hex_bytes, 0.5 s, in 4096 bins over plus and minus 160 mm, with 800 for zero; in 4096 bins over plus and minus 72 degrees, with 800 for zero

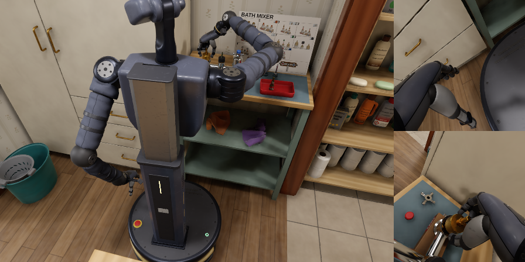R 60 698 1348, 0 100 0, -99 0 16, 28, tips 15 17 124, 15 77 125, 6 44 74, -10 40 66, -22 39 60. L -334 1264 902, 0 100 0, -16 0 -99, 96, tips 15 12 123, 21 -106 124, 4 -106 125, -13 -107 122, -28 -104 102. Base. Camera 1673, 1 68 73, 100 -1 0

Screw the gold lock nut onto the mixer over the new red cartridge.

7FF7FD8037FB80038FC8480382A8017FD7B07FA800800800800800800800800800800800800800800800000800800800800800800800800800800800800800800800800800800
